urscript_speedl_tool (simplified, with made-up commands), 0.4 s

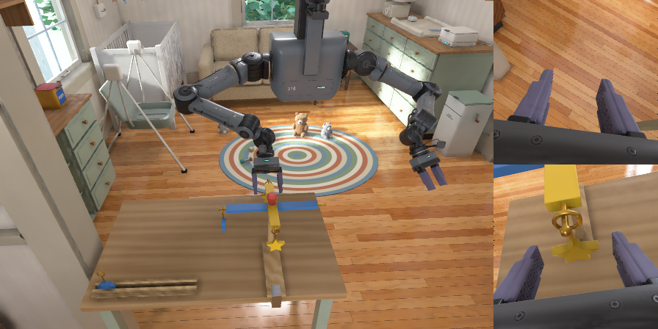R 58 757 888, 3 57 -82, -100 0 -4, 82. L 700 780 927, 34 63 -69, -90 0 -44, 52. Base. Camera 937, -2 58 81, 100 3 0

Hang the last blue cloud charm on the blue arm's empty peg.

right: speedl(in_tool([0.000, 0.000, -0.105, -0.02, 0.02, 0.00]), a=5)
right: rq_move(34)
left: speedl(in_tool([0.000, 0.000, 0.000, 0.00, 0.00, 0.00]), a=5)
left: rq_move(113)
set_base([0.000, 0.000, 0.000])
